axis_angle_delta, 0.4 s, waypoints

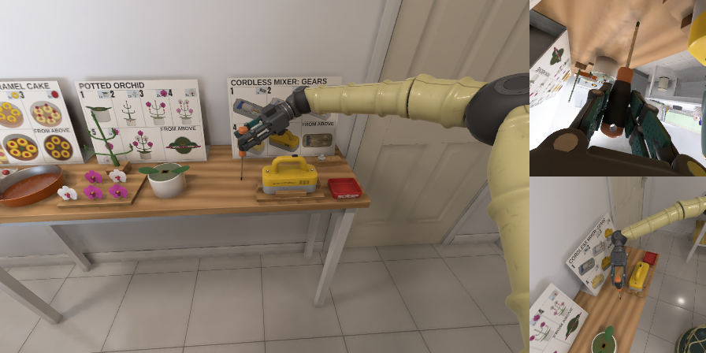R 768 179 163, -49 77 -41, -84 -54 0, 32. Camera 135 13 514, 78 12 -61, 16 -99 0

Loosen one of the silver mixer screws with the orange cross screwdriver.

position: -0.2 0.4 -0.3; rotation: -0.85 -0.53 0.02 16.8; gripper: 3.0
